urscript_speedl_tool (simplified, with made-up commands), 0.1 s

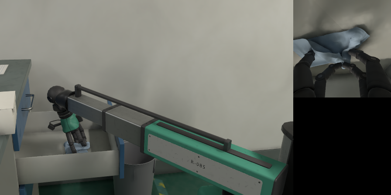R -253 739 1259, 34 94 7, -14 -2 99, 85, tips 18 -77 145, 18 24 146, -18 7 143, -18 -8 144. Camera 1180, 1 38 93, 100 -4 0

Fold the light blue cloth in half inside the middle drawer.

speedl(in_tool([0.000, 0.000, 0.000, 0.00, 0.00, 0.00]), a=5)
rq_move(54)
set_thumb([0.000, 0.000, 0.000])
set_index([0.000, 0.088, 0.001])
set_middle([0.000, 0.000, 0.000])
set_ring([0.000, 0.000, 0.000])
